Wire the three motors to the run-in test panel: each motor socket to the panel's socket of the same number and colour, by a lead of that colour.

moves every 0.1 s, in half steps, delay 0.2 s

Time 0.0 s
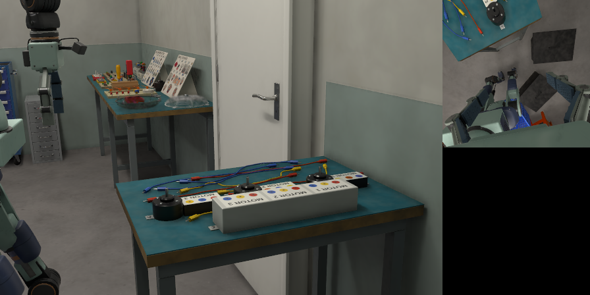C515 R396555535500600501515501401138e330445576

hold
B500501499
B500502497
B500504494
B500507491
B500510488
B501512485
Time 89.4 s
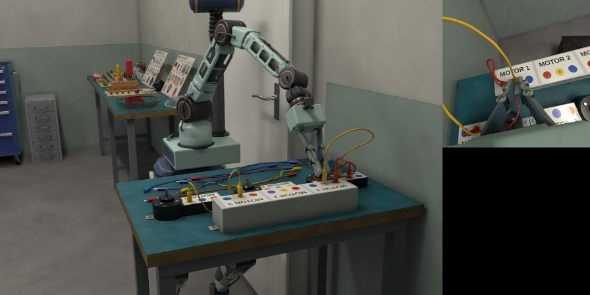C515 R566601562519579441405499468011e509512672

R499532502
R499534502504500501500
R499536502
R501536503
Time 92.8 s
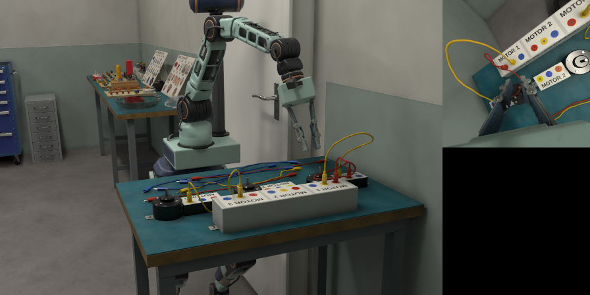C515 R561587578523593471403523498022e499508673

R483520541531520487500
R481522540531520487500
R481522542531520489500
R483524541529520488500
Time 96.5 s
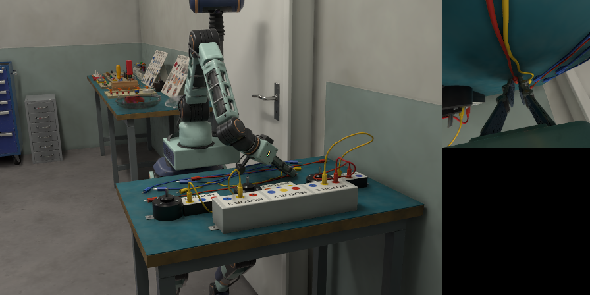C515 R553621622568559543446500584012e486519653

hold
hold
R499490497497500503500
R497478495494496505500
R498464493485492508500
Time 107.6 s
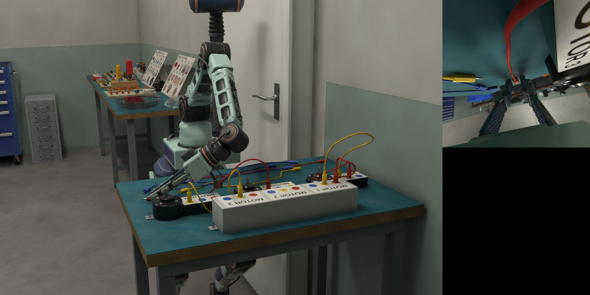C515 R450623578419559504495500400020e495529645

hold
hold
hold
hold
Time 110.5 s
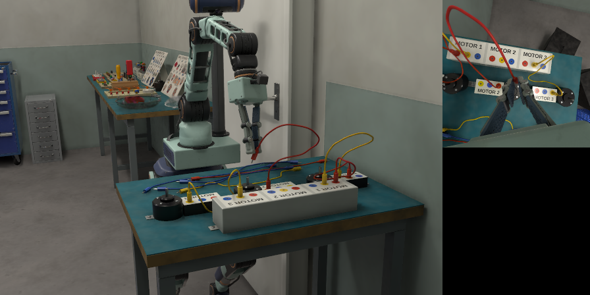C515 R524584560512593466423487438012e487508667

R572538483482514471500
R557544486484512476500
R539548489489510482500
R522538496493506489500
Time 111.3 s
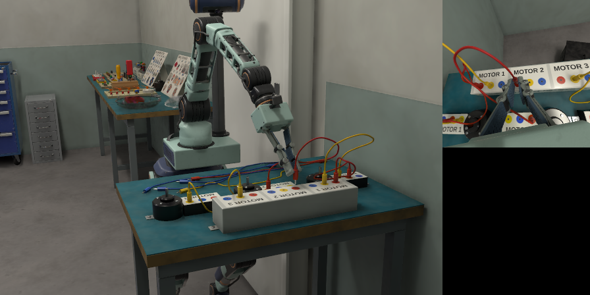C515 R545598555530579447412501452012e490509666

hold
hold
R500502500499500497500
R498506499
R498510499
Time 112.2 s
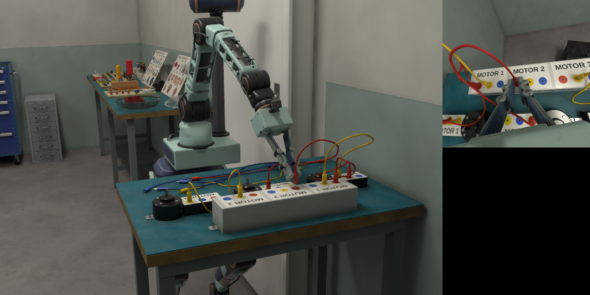C515 R545601554530579447412501452012e490509665

R500526500
R500530500
R499534502503500503500
R499536502
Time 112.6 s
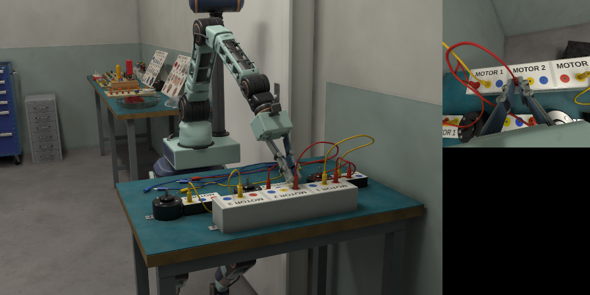C515 R545603555531578445412501452012e490510665

hold
R496530505
hold
R497530503
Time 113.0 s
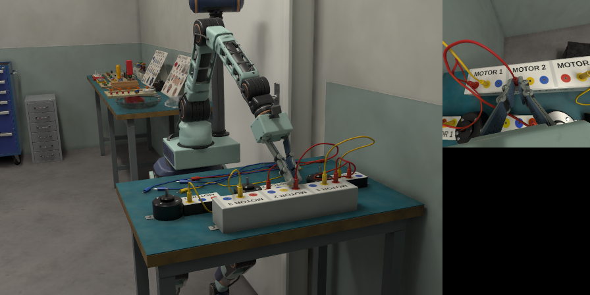C515 R545604554531577444412501452012e490510664

R499528502
R499514502
R500502500
R500500500508500502500
hold
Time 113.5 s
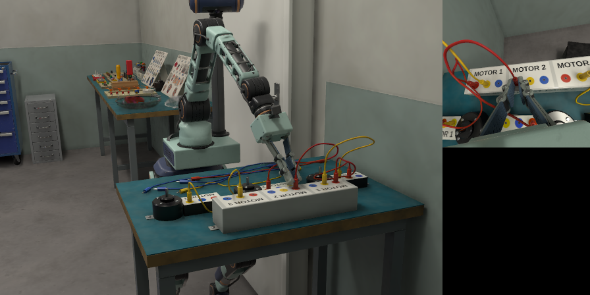C515 R545604554530578446412501452012e491510665

hold
R499500502500500500510
hold
hold
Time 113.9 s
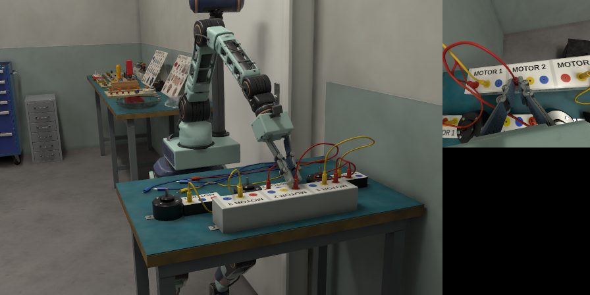C515 R545604554530580447412501452012e491510664

hold
R498498499
R497488503501498503500
R493472510
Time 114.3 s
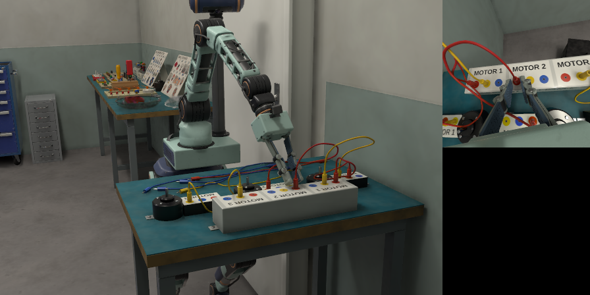C515 R545604555530580447412501452022e490510664

R483454522505494510500
R470444530510492516500
R461446538514488521500
R453456544517486526500
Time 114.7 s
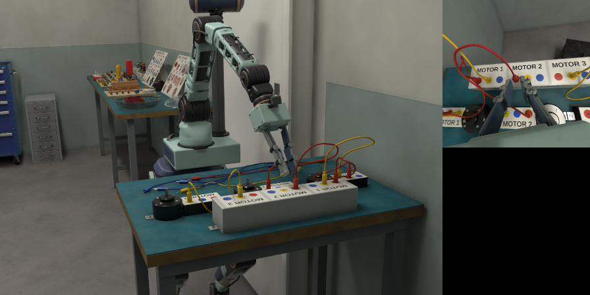C515 R542596558527583451414498449022e489508667

R445470550518484531500
R442482553518484531500
R439494554518484529500
R439502554520484529500
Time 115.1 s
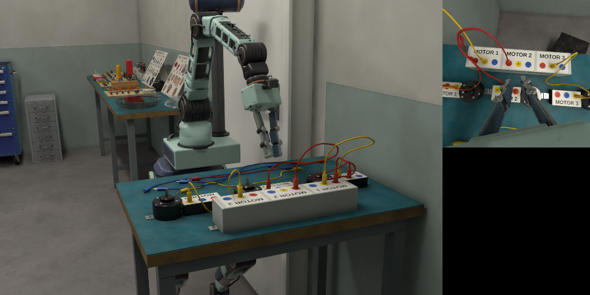C515 R530588569513593465423487438022e487504674

R439510554520484531500
R440514552518484531500
R440518552518484529500
R442520553520484529500
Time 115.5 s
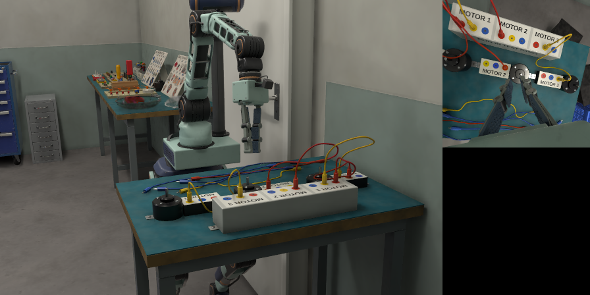C515 R517589581496597478435481427022e486503677

R444522554520484531500
R444522552518484531500
R442524551518484529500
R442526551518484529500
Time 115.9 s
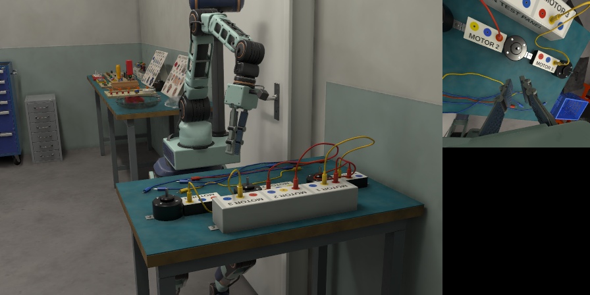C515 R505593592477597489449478417022e487502678

R447528550518484529500
R449528551518484529500
R449532551518484529500
R450536552518484529500
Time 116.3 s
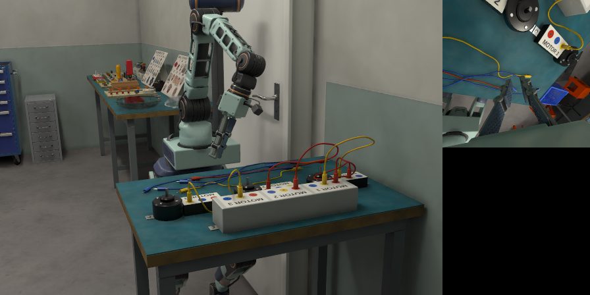C515 R492599604458591497464481409022e487501680

R456538547516484528500
R462536541515486526500
R472526529511492518500
R484518518507496511500
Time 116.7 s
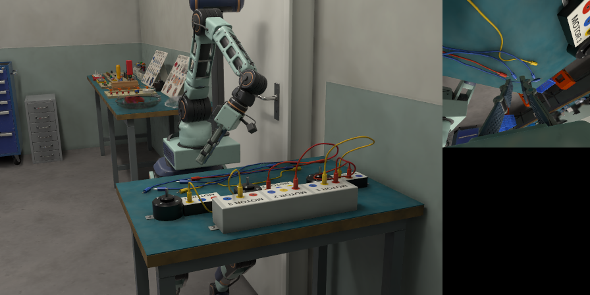C515 R483606613442581501478486404022e489502679

R493508510
R499504504502498501500
R500500500
R501500498500500500500
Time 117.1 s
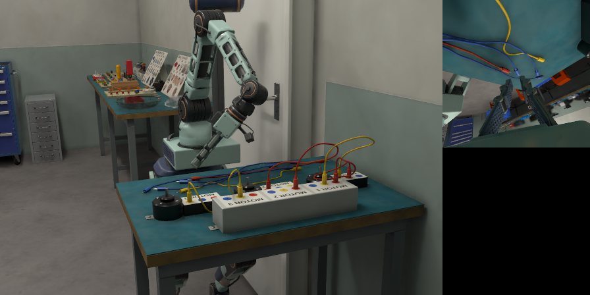C515 R480609616436577503483489402022e491503678

hold
R496504499503500503500
R490510497506498508500
R483518495510496516500
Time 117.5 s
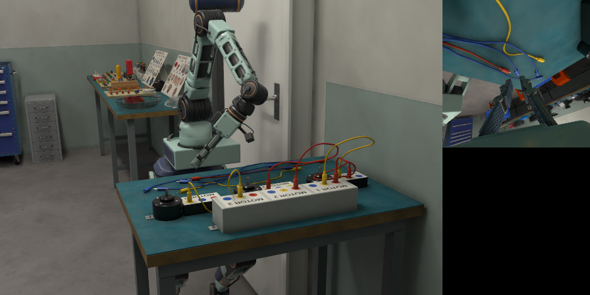C515 R480610616436576503483489402022e491503677

R478524495512494521500
R477532493514492523500
R477534493514492521500
R482532497512494516500e514530460
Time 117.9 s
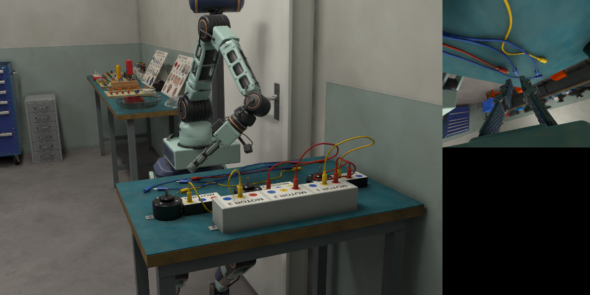C515 R475615615425566506488496401022e496509669

R485526500505496510500
R491518501
R496510499
R498504493
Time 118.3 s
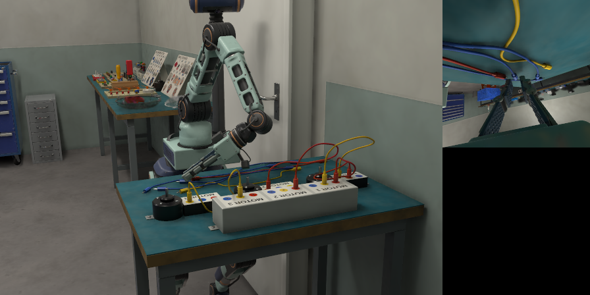C515 R472621615420559508491501400022e499514662

R498502487
R498502485
R498502485
R499504491
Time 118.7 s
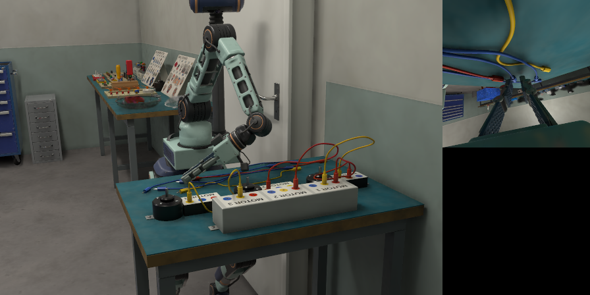C515 R472621613420559507491500400022e499515661

R499508496
R501508498
hold
hold
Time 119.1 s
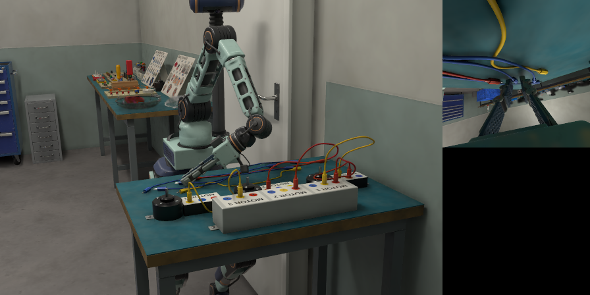C515 R471623611420559508491501400022e499516660

R500502500500500500478
hold
hold
hold
R500500500
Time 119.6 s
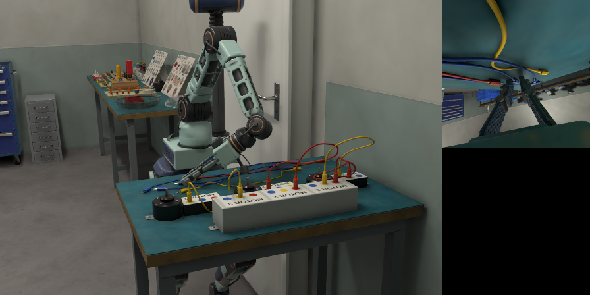C515 R472623611420559508491501400014e499516659

hold
hold
hold
R503488499499502497500
R508474496496504492500
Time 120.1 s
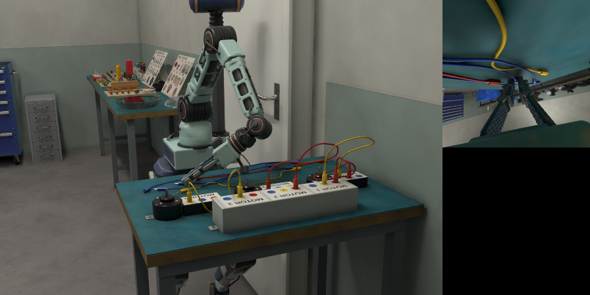C515 R472623611420559508491501400011e499516659

R513458493490510486500
R515446492483514480500
R522440490481516475500
R527440487479518473500
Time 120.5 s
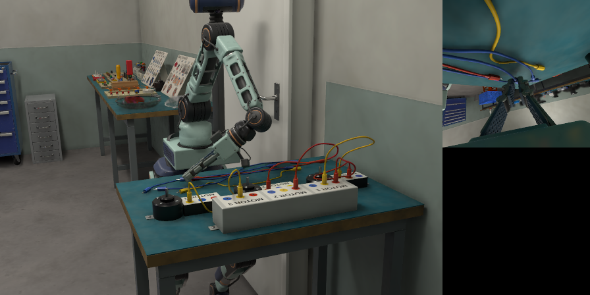C515 R474616610425566508486496401011e495511665

R530444484479520473500
R534450483481520475500
R540454479479518474500
R543460478479518473500
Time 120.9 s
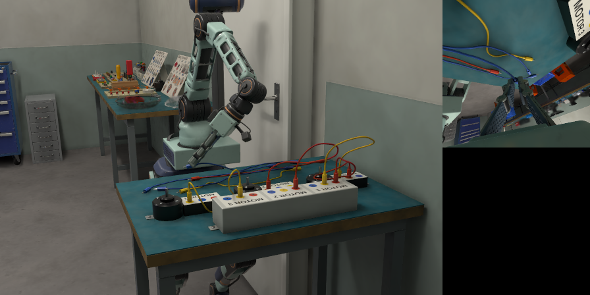C515 R479605608439579506473486405011e490505673

R547466477479518473500
R549472476479518473500
R552476474477520472500
R552482474477520472500
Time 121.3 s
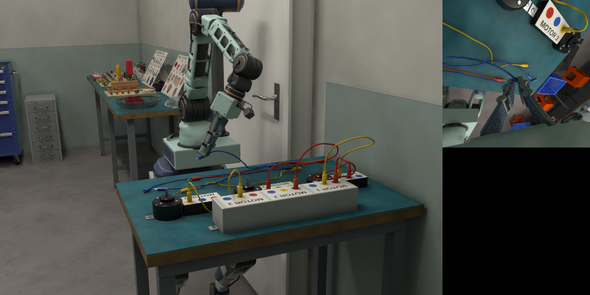C515 R488596603456590501456479413011e486502679

R554488473479518473500
R557492472479516474500
R557496472477518474500
R556498474477518472500
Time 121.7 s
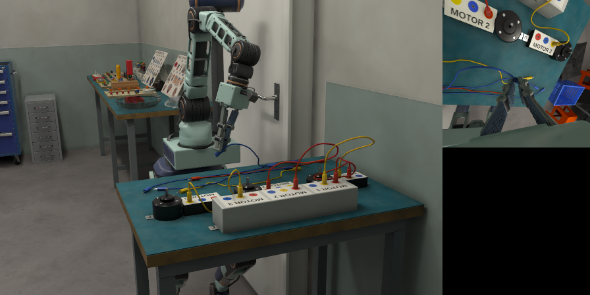C515 R500592597475596490439477424011e485500682

R556502474478518470500
R557504472479518473500
R559506472477518472500
R559510472477518472500
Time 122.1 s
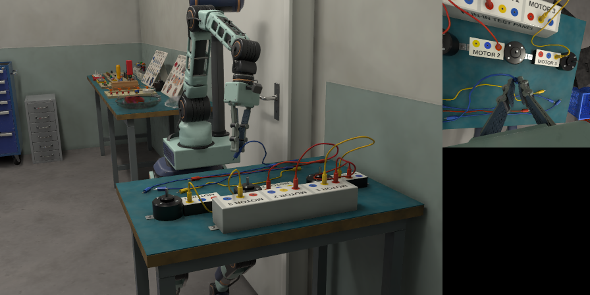C515 R514591590494597475423479439011e484499686

R556514474477518472500
R558522474479516473500
R554530475479516473500
R547536477479518474500
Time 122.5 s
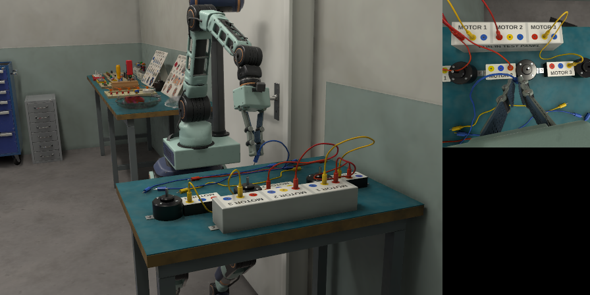C515 R527594584508591459412488454011e485498687

R539544483482516478500
R531546489485510481500
R517536493491506489500
R507522498
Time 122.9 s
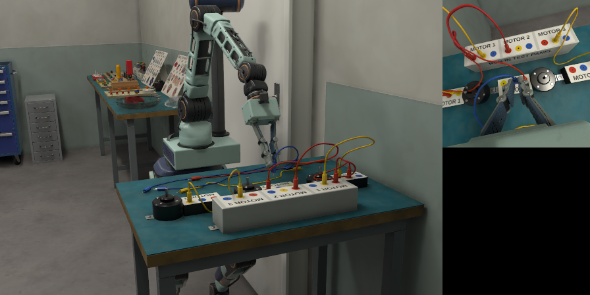C515 R536601580517583447406497466011e488499686

R502510501498500499500
hold
R500500500500500500500
hold
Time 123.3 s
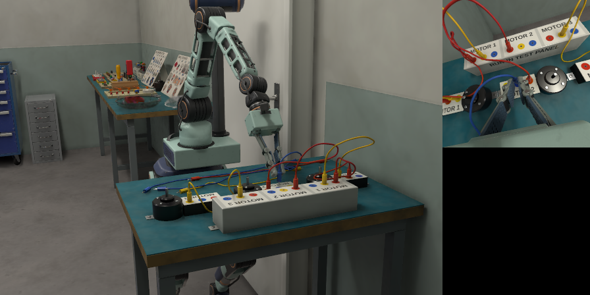C515 R538607579520579442405500468011e491500684

hold
hold
hold
hold
